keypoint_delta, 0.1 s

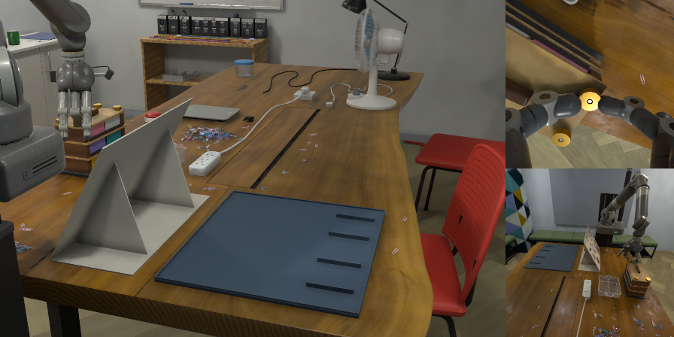R -481 453 1558, -1 100 0, 16 0 -99, 17, tips 0 -21 157, 30 103 173, 0 19 160, -30 97 176. Base. Camera 609, 0 35 94, 100 0 0

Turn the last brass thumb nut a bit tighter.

R501501501511500485492500516t500513493i500493503m500476486r500499500 B500500500
